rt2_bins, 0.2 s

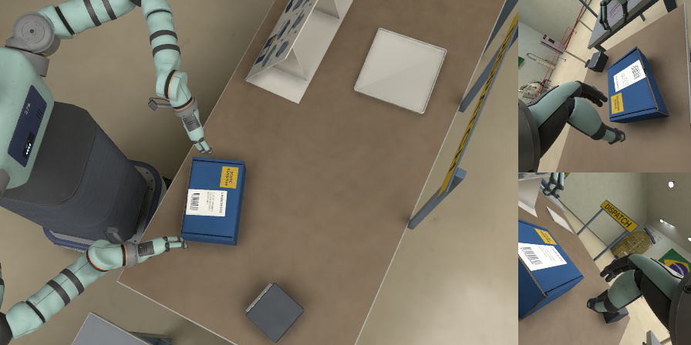R 517 -206 950, 43 19 -88, 81 35 47, 45, tips 12 11 104, 18 68 105, 3 68 105. L 522 96 976, 11 8 -99, -58 81 0, 60, tips 12 -3 105, 18 -75 106, 3 -75 106. Base. Camera 879 -392 2422, -12 28 -95, 98 21 -6

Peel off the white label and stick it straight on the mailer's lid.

1 128 128 128 128 128 128 113 128 128 128 128 128 128 128 128 128 128 128 128 128 128 128 65 128 128 128 128 128 128 128 128 128 128 128 128
